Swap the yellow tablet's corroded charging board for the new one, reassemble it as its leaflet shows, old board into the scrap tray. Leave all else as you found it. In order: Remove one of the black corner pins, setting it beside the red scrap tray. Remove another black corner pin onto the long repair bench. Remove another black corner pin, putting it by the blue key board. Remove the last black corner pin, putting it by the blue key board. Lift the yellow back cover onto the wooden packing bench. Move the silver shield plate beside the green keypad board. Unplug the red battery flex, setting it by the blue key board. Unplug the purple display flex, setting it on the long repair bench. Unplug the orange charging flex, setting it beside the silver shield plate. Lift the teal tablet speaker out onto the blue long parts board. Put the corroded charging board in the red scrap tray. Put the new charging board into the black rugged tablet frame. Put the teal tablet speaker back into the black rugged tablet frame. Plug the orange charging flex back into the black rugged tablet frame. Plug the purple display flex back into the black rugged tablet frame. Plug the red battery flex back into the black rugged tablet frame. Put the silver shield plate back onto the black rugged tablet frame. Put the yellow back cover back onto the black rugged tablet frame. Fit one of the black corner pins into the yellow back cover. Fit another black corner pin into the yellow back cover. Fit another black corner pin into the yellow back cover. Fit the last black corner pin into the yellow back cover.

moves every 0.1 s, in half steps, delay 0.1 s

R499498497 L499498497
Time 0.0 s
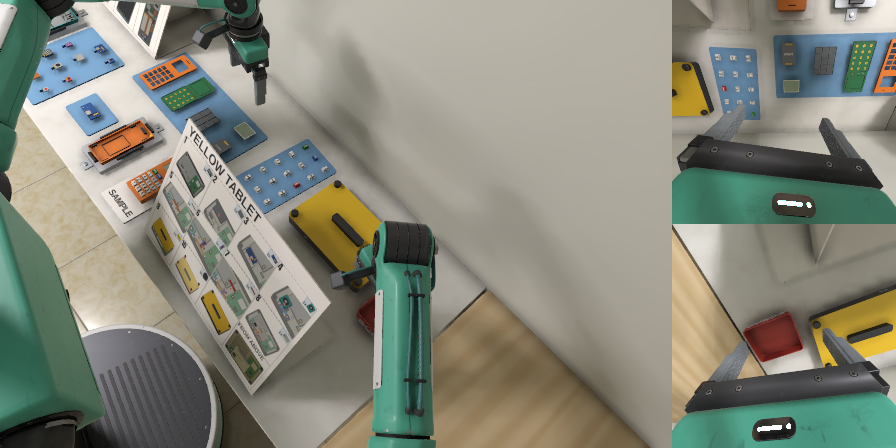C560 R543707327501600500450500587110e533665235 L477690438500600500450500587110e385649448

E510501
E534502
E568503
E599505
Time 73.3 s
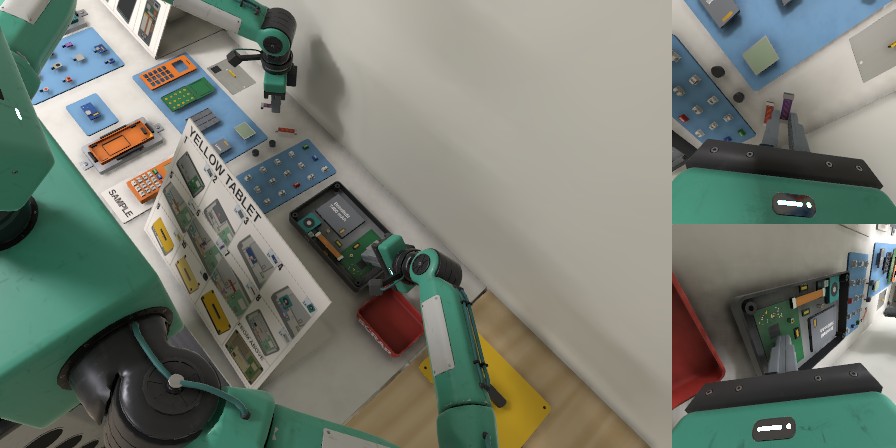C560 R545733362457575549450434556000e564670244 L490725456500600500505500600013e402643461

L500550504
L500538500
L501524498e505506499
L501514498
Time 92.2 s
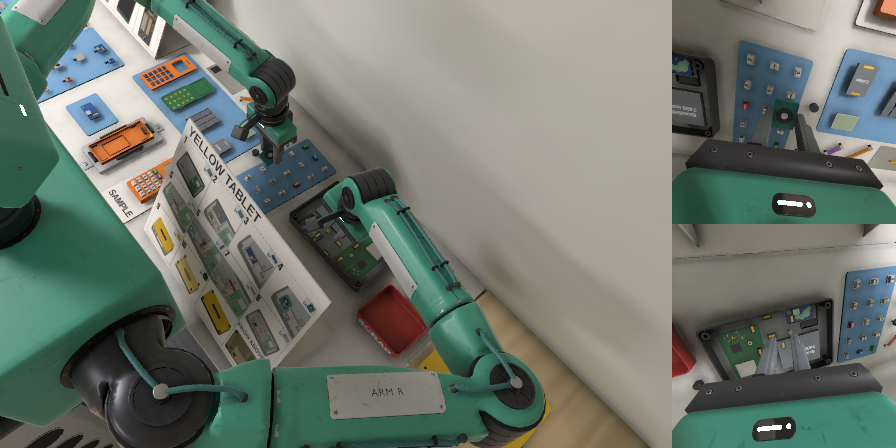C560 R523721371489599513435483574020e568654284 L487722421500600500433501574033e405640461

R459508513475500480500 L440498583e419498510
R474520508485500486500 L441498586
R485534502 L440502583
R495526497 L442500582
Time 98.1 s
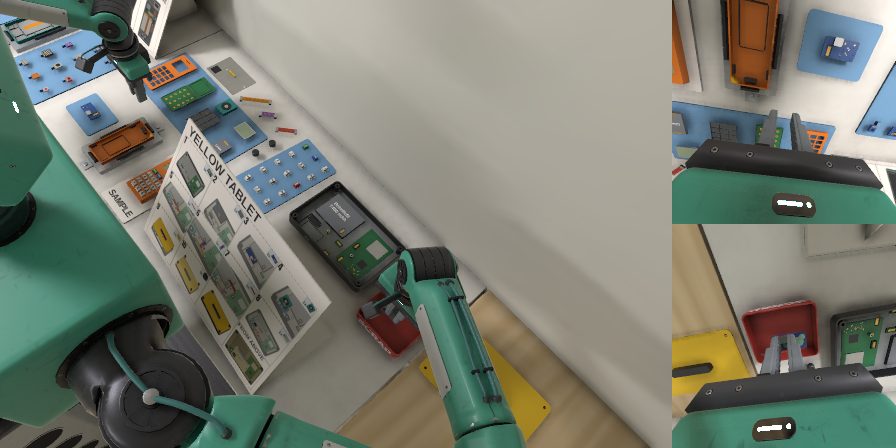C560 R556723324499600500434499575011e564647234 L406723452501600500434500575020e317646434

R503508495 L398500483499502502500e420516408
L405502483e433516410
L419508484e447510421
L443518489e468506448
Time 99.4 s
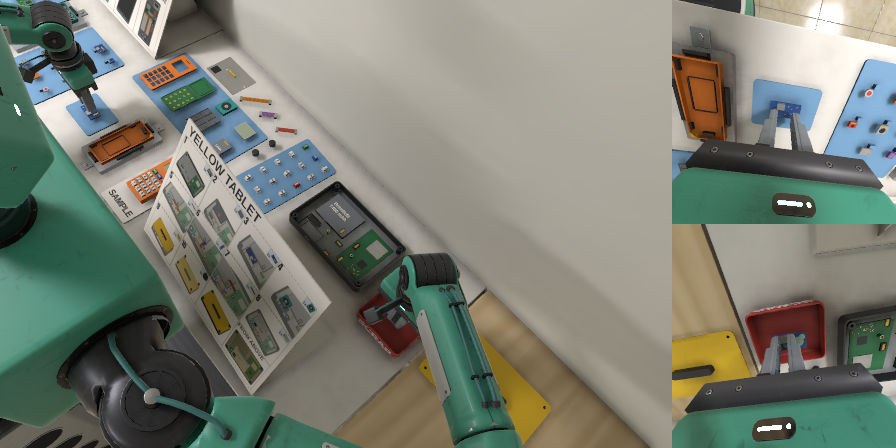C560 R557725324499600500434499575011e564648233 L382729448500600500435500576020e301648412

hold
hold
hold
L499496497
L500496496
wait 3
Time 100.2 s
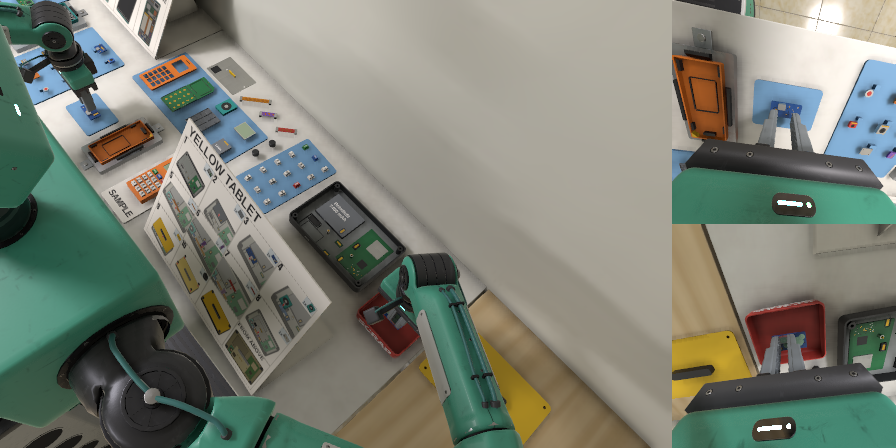C560 R557725324499600500434499575011e564648233 L382728448500600500435500576020e301648412

R501514498 L500510493
R501530498 L501522487500498500500
R501536498 L501522487
R501532498501500498500 L501514494
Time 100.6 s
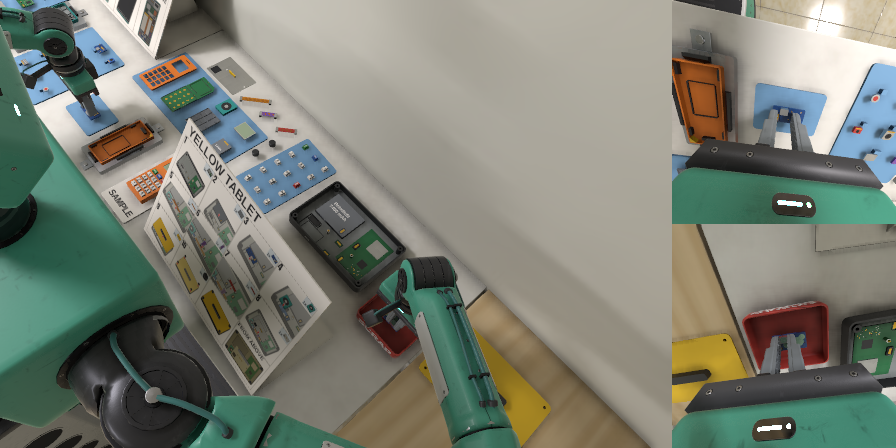C560 R557730324499600500434499575011e564650234 L383732446500600500434500575020e301648413

R499524497
R499516497 L498500499
hold
hold
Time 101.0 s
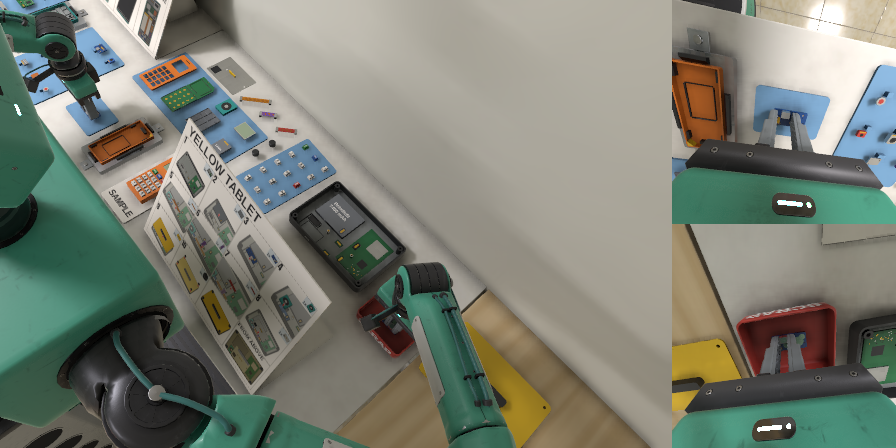C560 R557734324500600500434500575011e564651235 L383733446500600500434500575020e301647413

L499498497500500500480
hold
hold
hold
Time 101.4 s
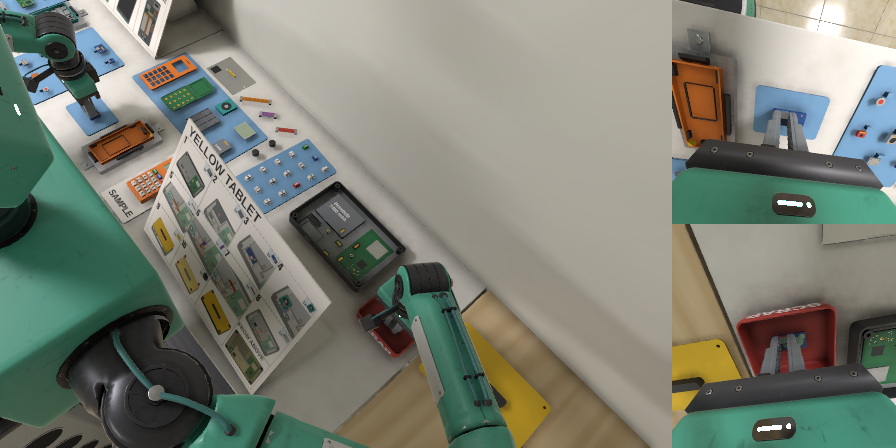C560 R557734324500600500434500575011e564651235 L383733446500600500434500575011e301647413

L500498500
hold
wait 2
R498500499500500500510 L499480497
R498498499500500500509 L505460496e495508490
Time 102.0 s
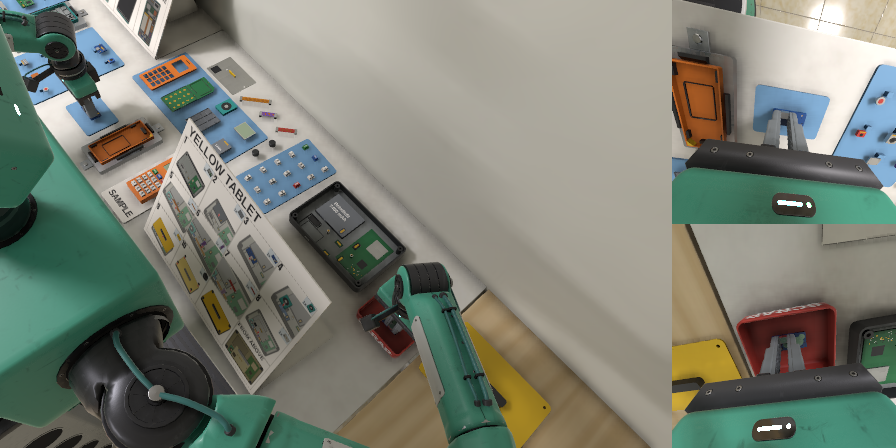C560 R557734324500600500434500575012e564651235 L383731446500600500434500575011e301647413

R498488499 L526446492e501508505
R499474497 L552446487e521500538
R504458493 L577468481500500500500e546498570
R511448490 L598488477
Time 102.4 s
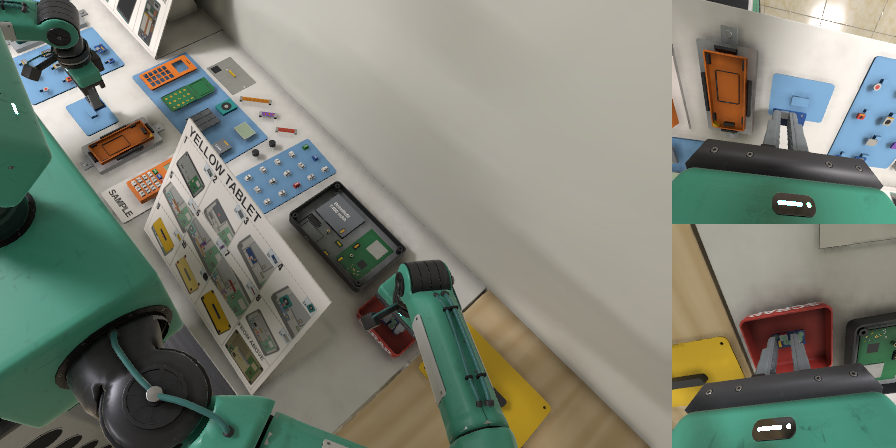C560 R558729323500600500434500575020e564649233 L393722443500600500434500575011e306649420

R519450481 L606496475
R524460472 L605500472
R523470470 L605498472
R519482476 L605498472
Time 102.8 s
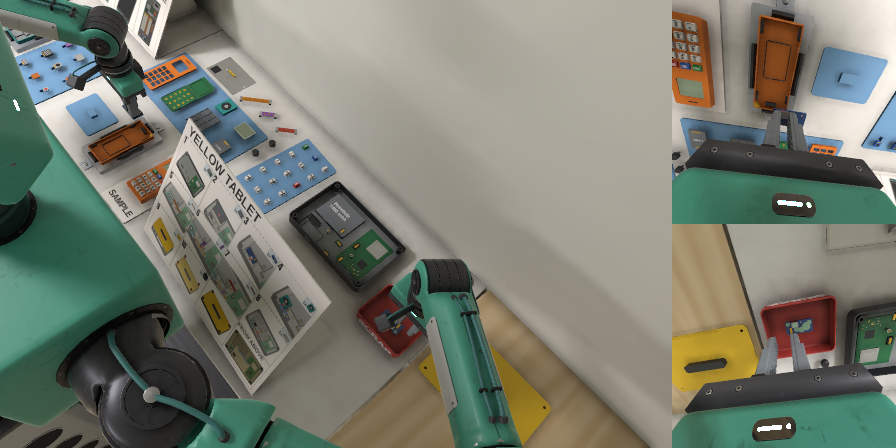C560 R562720318500600500434500575020e561646227 L416721438499600500434500575011e327644442

R511492486 L607498474
L606498475
L606498475e629482557
R498498499 L604498474
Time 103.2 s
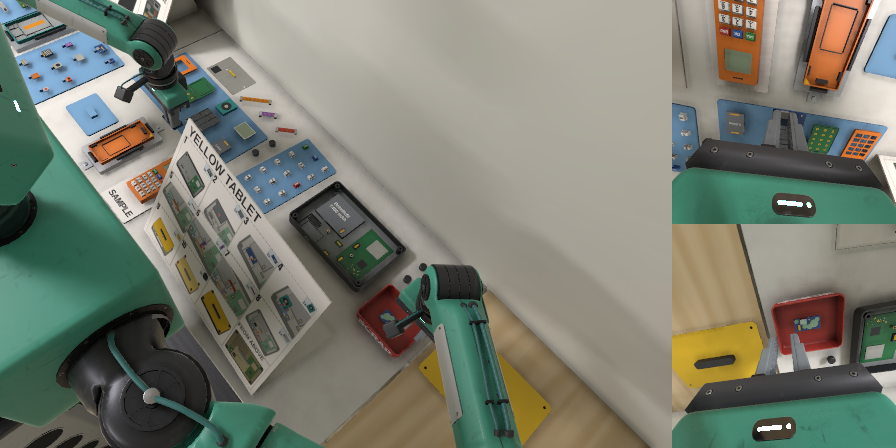C560 R564719317500600500434500575020e560645225 L443721432499600500434500575011e354641457

L604498474
L604498474
L604498474
L603498473e617496507
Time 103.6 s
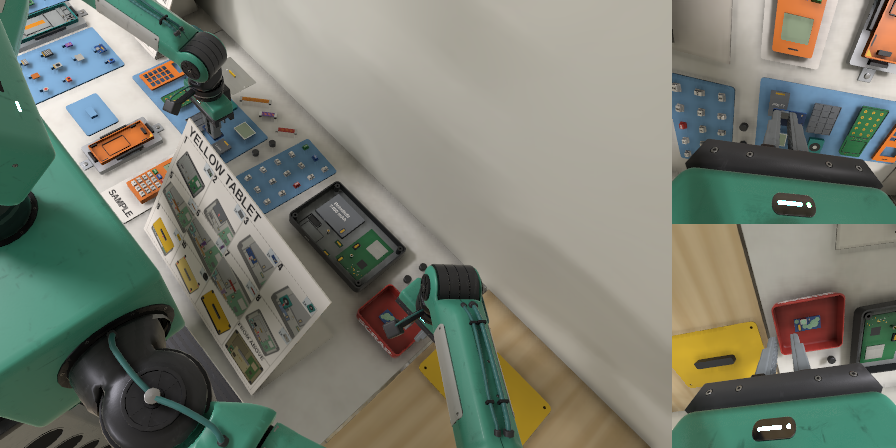C560 R564719317500600500434500575020e560645225 L463721427499600500434500575011e381640462

L602498463e619498500
L595498450e617502491
Re502494504 L584498434e612504486
L573498422e606504480
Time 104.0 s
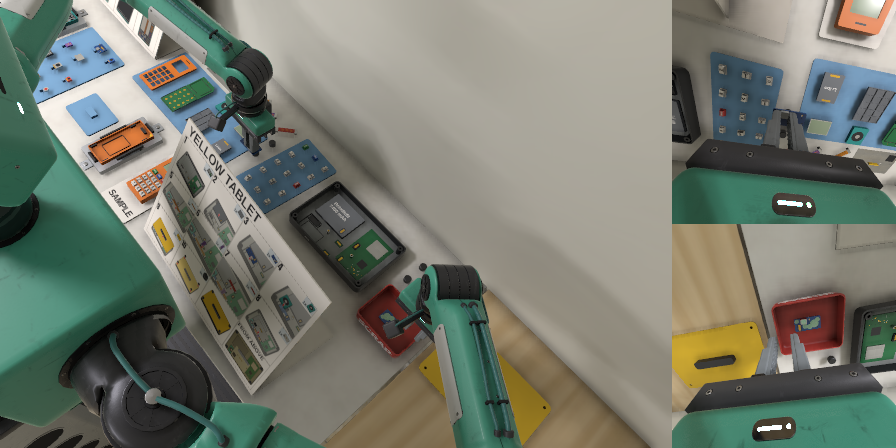C560 R564719316500600500434500575020e560645225 L484721417499600500434499575011e407639460

L565498415e603504473
L563498412e601508468
L563498412e600506462
Re502496504 L562498413
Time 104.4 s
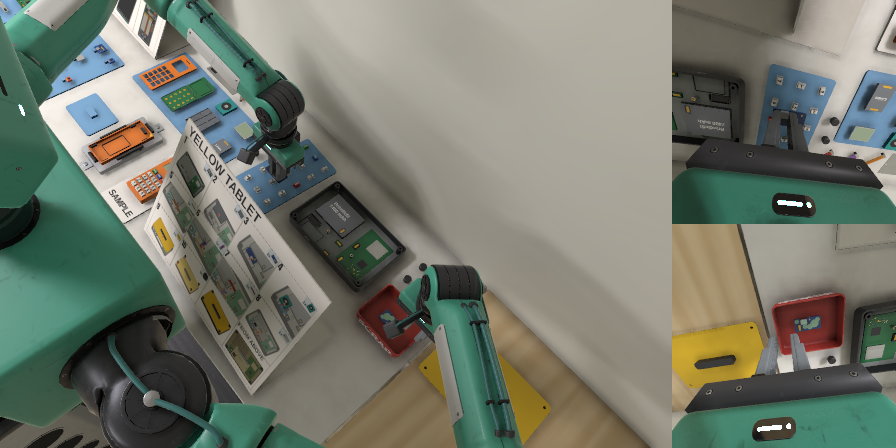C560 R564719316500600500434500575020e560644225 L498721398499600500434499575011e429640453

L563500412
L562500413
L556502422e579508447
L549510431e569508448
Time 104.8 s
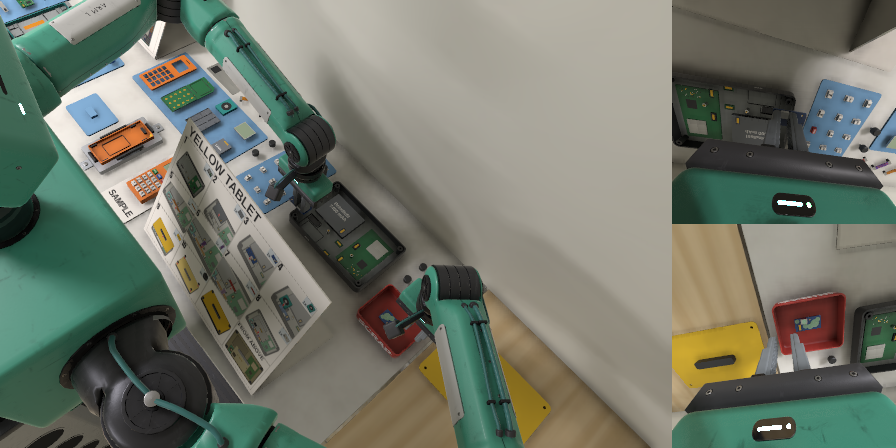C560 R564719316500600500434500575020e560644225 L512722380499600500434499575011e448643442

L528524458
L509534482
L499524497
hold
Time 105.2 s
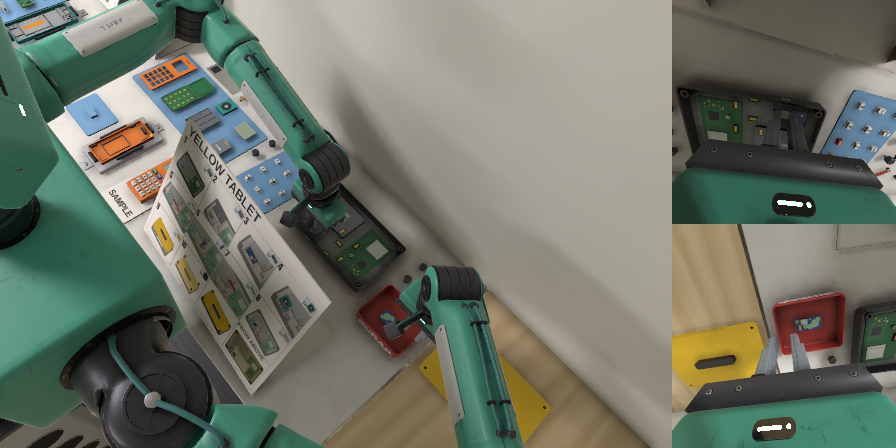C560 R564719316500600500434500575020e560645225 L516728374500600500434500575011e454646437

hold
hold
hold
hold
L496498502
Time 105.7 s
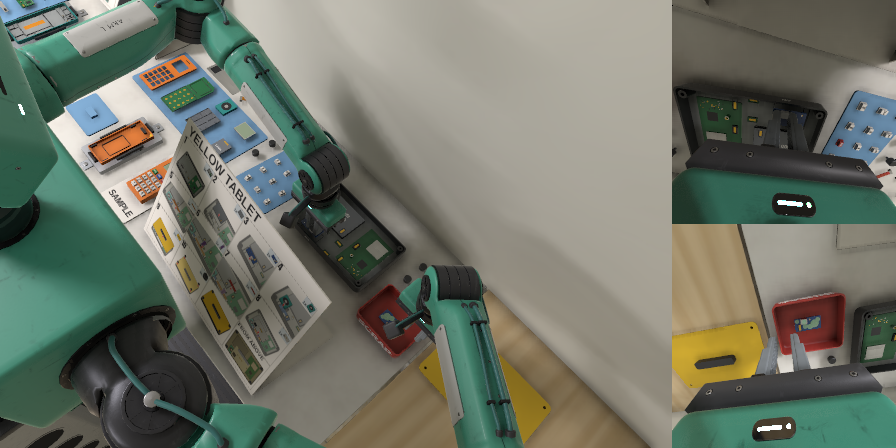C560 R564719316500600500434500575020e560645225 L516728374500600500434500575011e454646437

R496496502
L496498502
hold
hold
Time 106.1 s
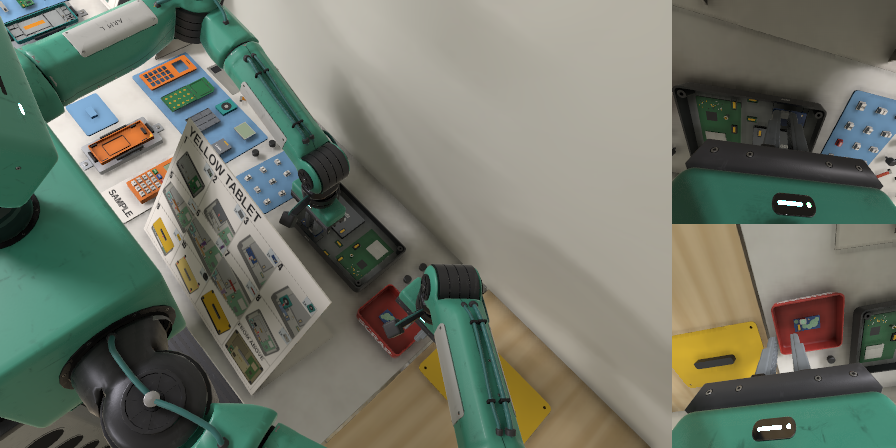C560 R564719317500600500434500575020e560645225 L516727374500600500434500575011e454646437

hold
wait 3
L497512498500498500500
L498524496
L498526499
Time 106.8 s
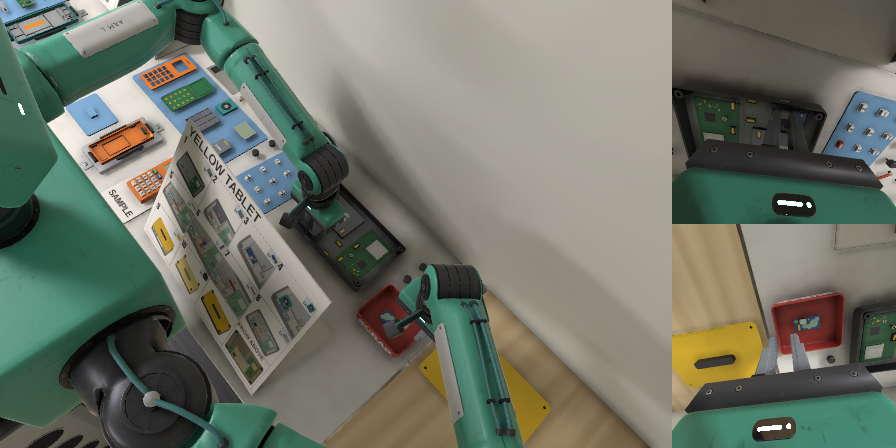C560 R564719317500600500434500575020e560645225 L516730374500600500433500575011e454648437

L498520499
L498514499
L497510501
L497504501
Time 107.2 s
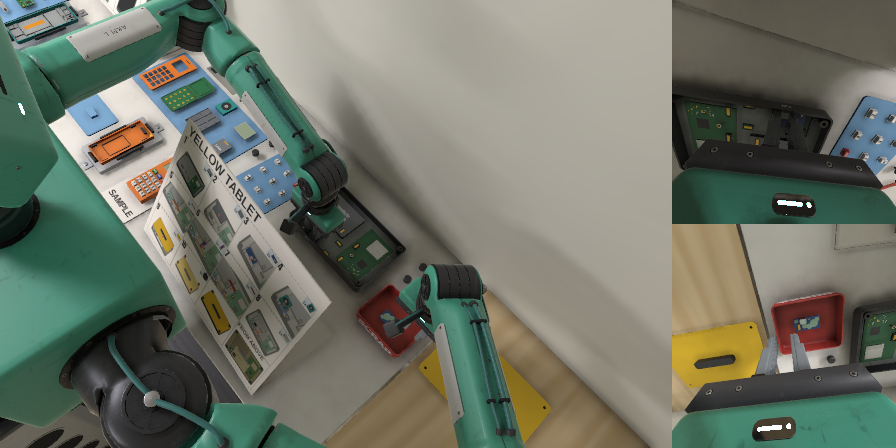C560 R564719317500600500434500575020e560644225 L516734374500600500433500575011e454650437

hold
hold
L498500499498500499510
L498500499498500499509
hold
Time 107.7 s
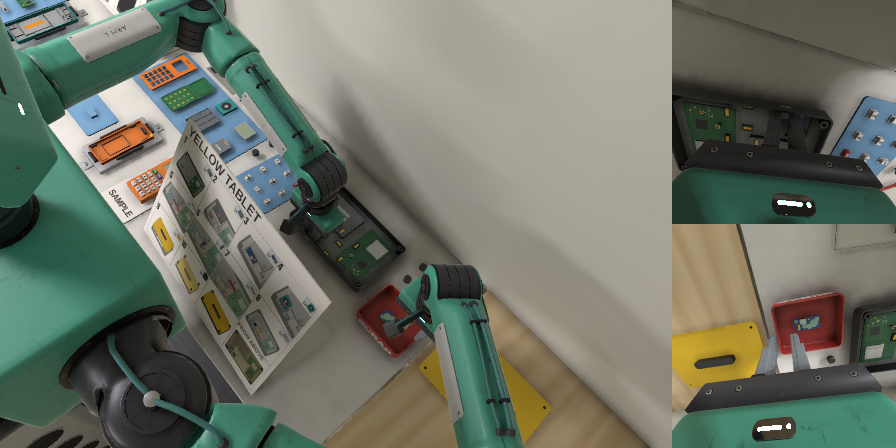C560 R564719317500600500434500575020e560645225 L516734374500600500433500575020e454651437

L497498501
hold
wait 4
L497480501
L495462504
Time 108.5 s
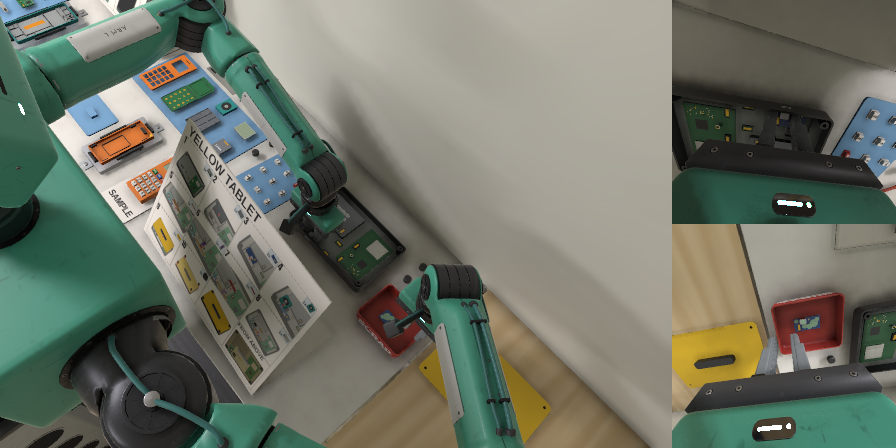C560 R564719317500600500434500575020e560645225 L516732374500600500433500575020e454650437

R497498498 L487448518e482462517
L473444537500500500523e465458530
L458460561
L446484577
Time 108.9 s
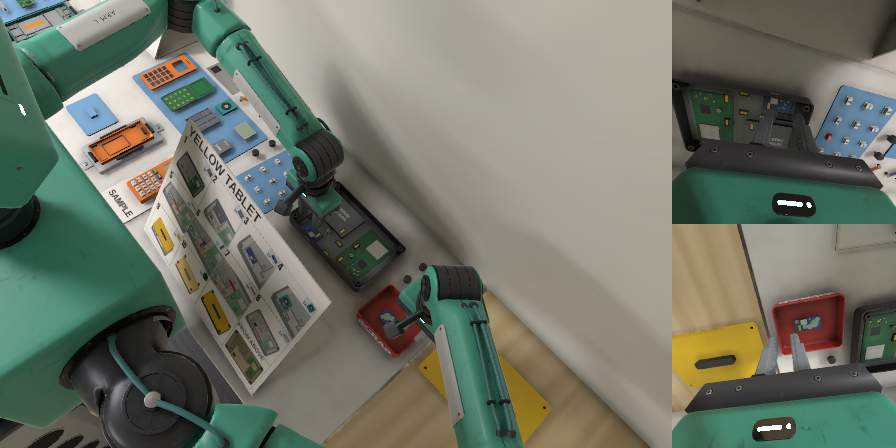C560 R564719316500600500434500575020e560645225 L511723381500600500433500575043e446643443

L442496589
L442498589e417494545
L440500588e414492542
L441498586e413492536
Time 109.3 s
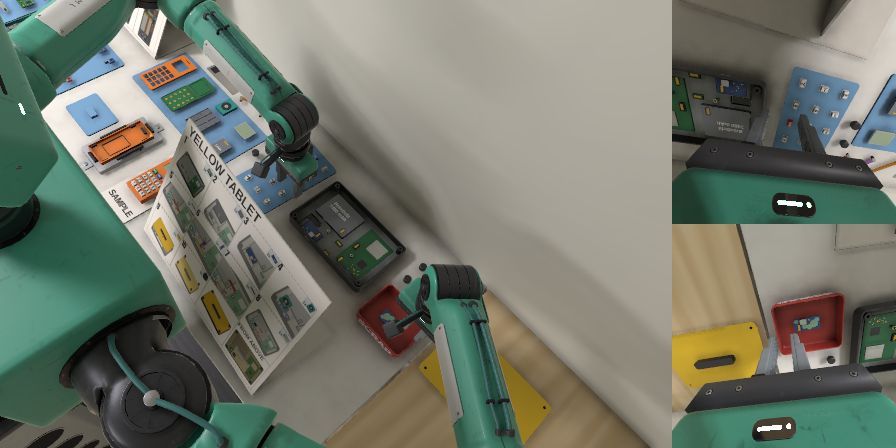C560 R564719317500600500434500575020e560645225 L499722401500600499433501575043e427641454

L441498586e417494529
R497498501 L439500589502500501500e412498526
L442500589e412496522
L440502588e410498518
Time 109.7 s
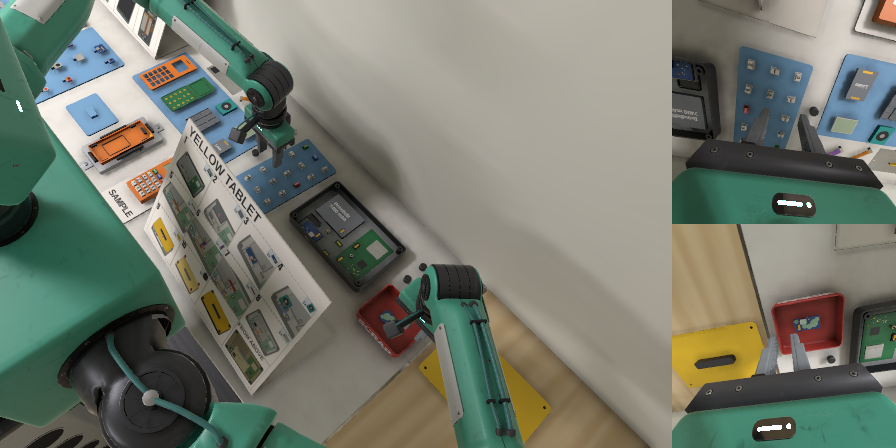C560 R563719317500600500434500575020e560645225 L486723420500600500433500575043e408640460

L443496587e416494512
L441498586e419500507
L442500589e418500504
L442498589e427500501
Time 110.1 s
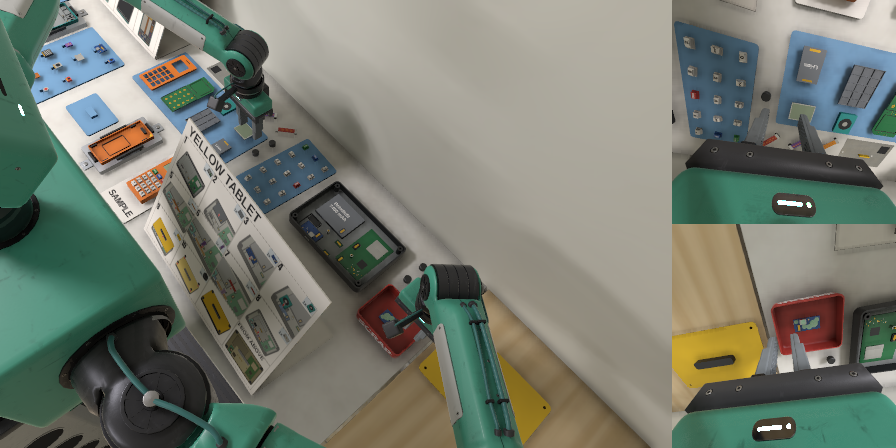C560 R564719317500600500434500575020e560645225 L473723441500600499433501575043e389640462

Re503498507 L442498589e431498498
L442502584
L453512570
L464522555
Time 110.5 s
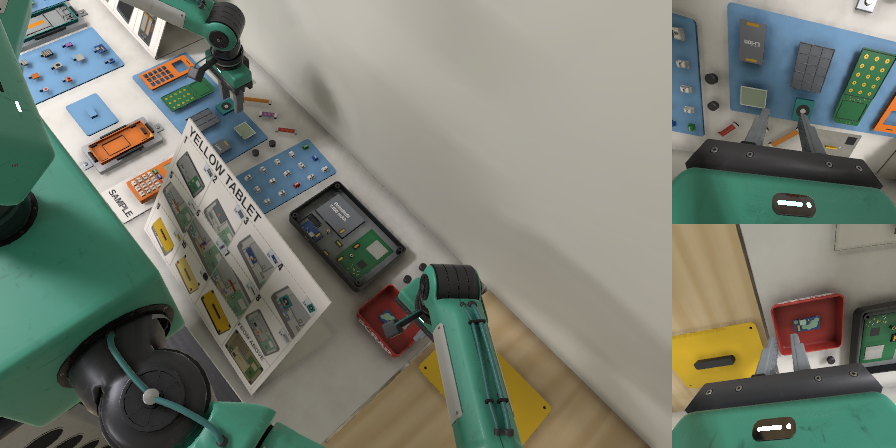C560 R563719317500600500434500575020e560645225 L463724457500600499433501575043e374640462

L476534532
L488536512
L497522501
hold
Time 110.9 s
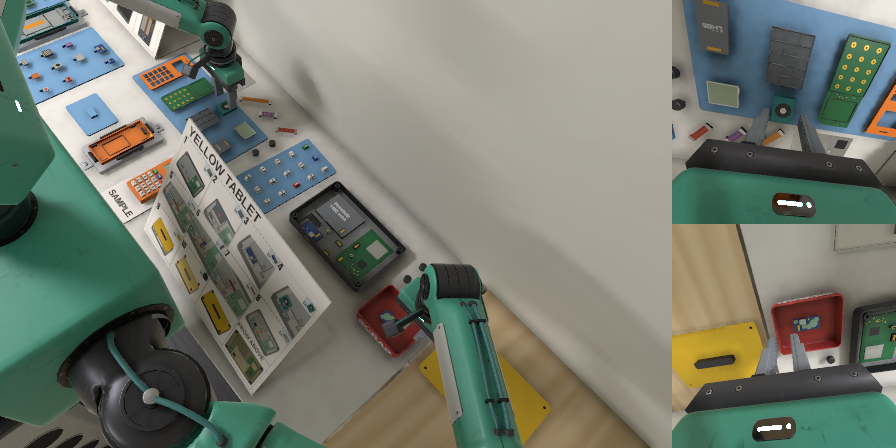C560 R563719317500600500434500575020e560645225 L460730461500600500433500575043e373643461

hold
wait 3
L501498498
hold
L499498497
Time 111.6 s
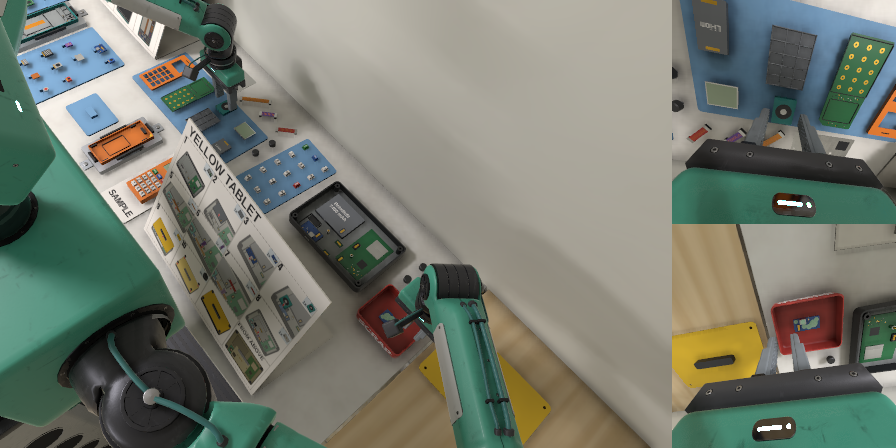C560 R563719317500600500434500575020e560645225 L460730461500600500433500575043e373643461

hold
hold
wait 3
L500510500
L502522501
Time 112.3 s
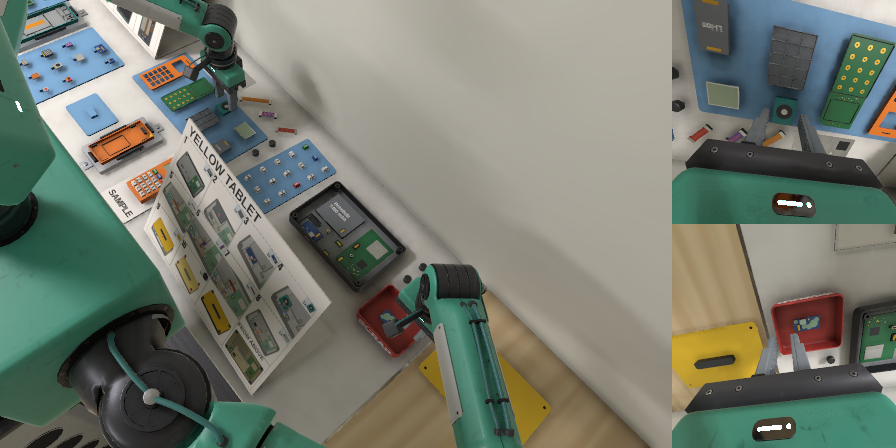C560 R563719317500600500434500575020e560645225 L460731461500600500433500575043e373644461

L502522501e515506502
L500512500e511500502
L498504499
hold
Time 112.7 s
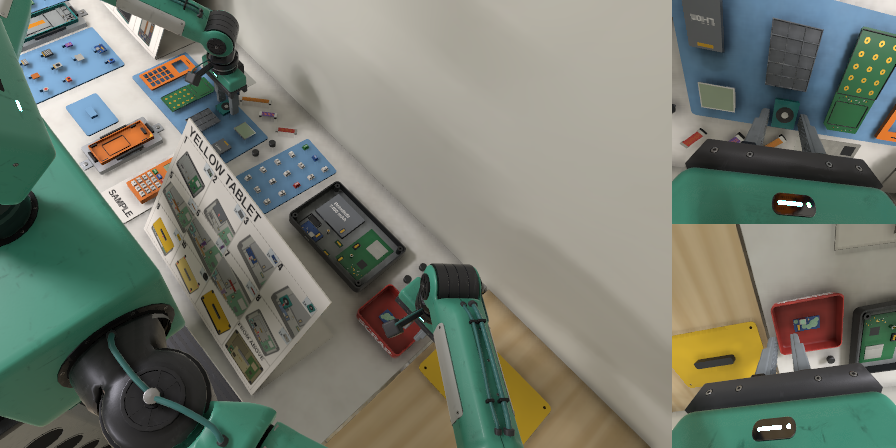C560 R563719317500600500434500575020e560645225 L461735461500600500433500575043e375644462

hold
L498498499501500498460
L498498499500500500460
L498498499500500500460
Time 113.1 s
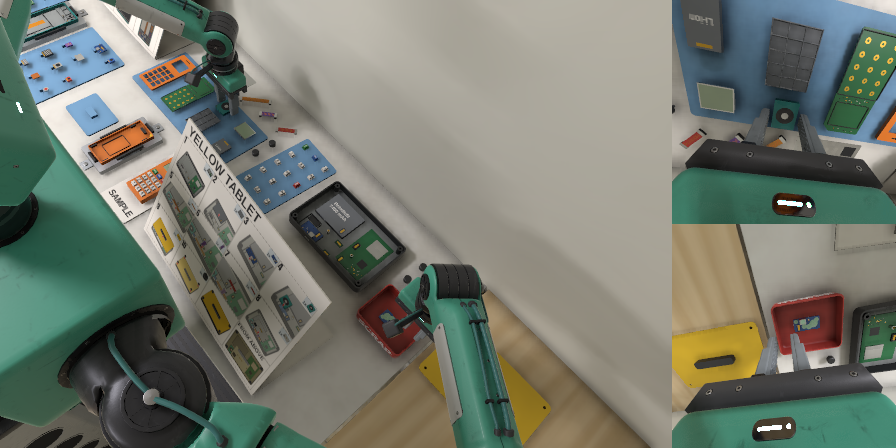C560 R563719317500600500434500575020e560645225 L461735461500600500433500575034e375644462

L498498499500500500490
L498498499500500500490
L498498499500500500490
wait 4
L498480499
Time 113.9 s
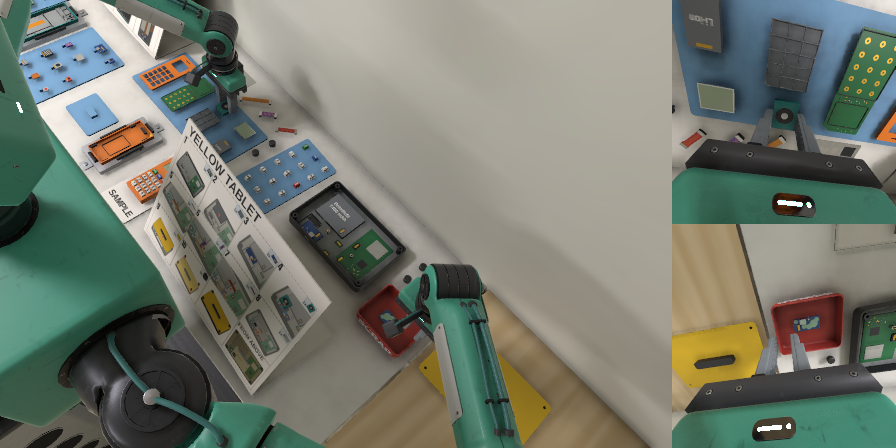C560 R563719317500600500434500575020e560645225 L461735461500600500433500575033e375644462

L500460496
L511444481
L524438463
L542454439e546480505
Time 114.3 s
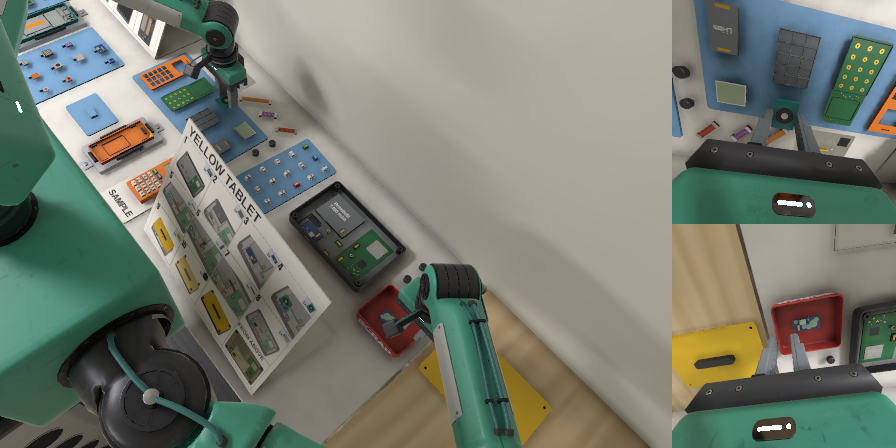C560 R563719317500600500434500575020e560645225 L463724457500600500433500575033e375641462

L553480420e564486506
L559494410e581496505
L559498407e583500501
L556498410e583502498
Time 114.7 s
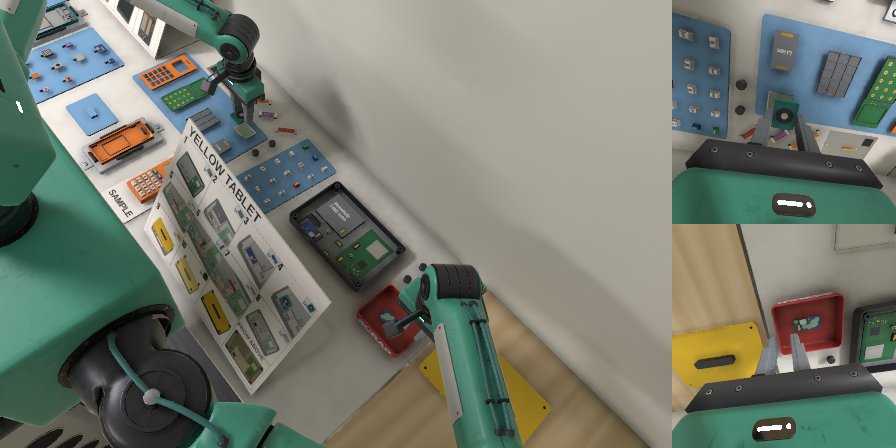C560 R564719317500600500434500575020e560645225 L476722439500600500433500575033e390639462

L556498410e589508493
L558496411e591502489
L558500411e594502484
L561498411
